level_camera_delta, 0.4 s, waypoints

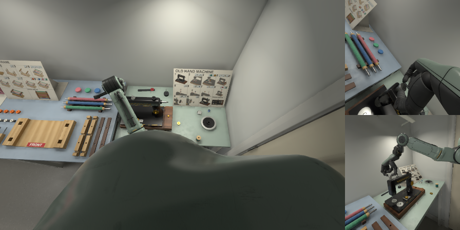R -329 719 518, 1 100 0, -34 0 94, 13, tips 23 33 129, 23 79 131, 8 52 89, -13 48 79. Base. Camera 982, 0 88 47, 100 0 0

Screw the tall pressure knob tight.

R499499501499433501501t500500500i500500500m499500501r500500500 B500500500
